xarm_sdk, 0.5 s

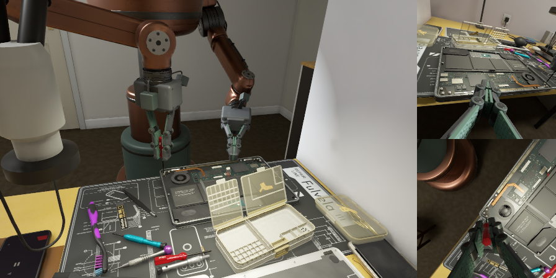R 255 -377 84, 0 0 -100, 100 0 0, 12. L 402 -226 34, 24 -91 -33, -97 -26 0, 0. Camera 570 -888 422, -31 84 -45, 93 36 3
right.set_servo_cartesian([255.5, -377.1, 84.3, 179.9, -0.2, 89.8])
right.set_gripper_position(71)
left.set_servo_cartesian([402.4, -225.9, 34.2, 179.6, -70.7, -74.8])
left.set_gripper_position(0)

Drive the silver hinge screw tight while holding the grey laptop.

right.set_servo_cartesian([251.6, -376.0, 82.0, 179.7, 0.1, 12.6])
right.set_gripper_position(0)
left.set_servo_cartesian([402.1, -224.5, 29.9, 179.8, -70.1, -74.9])
